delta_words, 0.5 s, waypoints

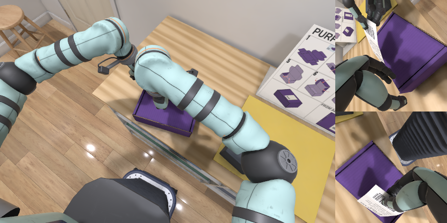R 5 460 249, 22 71 67, -21 71 -68, 0, tips 12 35 104, 16 42 105, 4 44 105. L -95 505 329, -23 96 16, -94 -26 22, 36, tips 13 -15 104, 17 -64 106, 4 -64 105. Base. Camera 1440, 1 93 38, 100 -1 0

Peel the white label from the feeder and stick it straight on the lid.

R right 6 down 10 near 3 cw 9 tipright 1t508520491i501489495m499494497 L right 0 open 1t500500500i500500500m500500500 B500500500
